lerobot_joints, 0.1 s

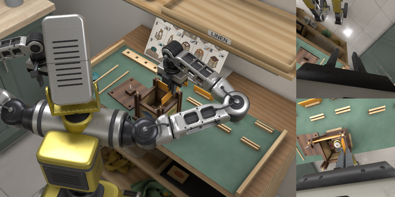R joints 116 68 -93 125 -74 101 87, 343 -267 204, 6 -3 -100, -49 -87 0, 3. L joints 117 65 -88 135 118 -101 67, 277 222 211, 0 0 -100, 10 100 0, 42. Torso joints 358. Base. Camera -671 -367 1235, 67 13 -73, 19 -98 0
{"right_j1.pos": 115.8, "right_j2.pos": 67.9, "right_j3.pos": -92.9, "right_j4.pos": 124.8, "right_j5.pos": -73.9, "right_j6.pos": 101.2, "right_j7.pos": 87.4, "right_grip.pos": 3, "left_j1.pos": 117.5, "left_j2.pos": 65.4, "left_j3.pos": -88.0, "left_j4.pos": 134.9, "left_j5.pos": 117.7, "left_j6.pos": -100.7, "left_j7.pos": 66.8, "left_grip.pos": 38, "t1.pos": 357.7, "forward.pos": 0.0, "left.pos": 0.0, "turn_left.pos": 0.0}

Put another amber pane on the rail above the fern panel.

{"right_j1.pos": 115.5, "right_j2.pos": 68.1, "right_j3.pos": -92.9, "right_j4.pos": 124.9, "right_j5.pos": -74.1, "right_j6.pos": 101.0, "right_j7.pos": 87.3, "right_grip.pos": 0, "left_j1.pos": 117.5, "left_j2.pos": 65.5, "left_j3.pos": -88.0, "left_j4.pos": 134.9, "left_j5.pos": 117.7, "left_j6.pos": -100.7, "left_j7.pos": 66.8, "left_grip.pos": 38, "t1.pos": 357.6, "forward.pos": 0.0, "left.pos": 0.0, "turn_left.pos": 0.0}
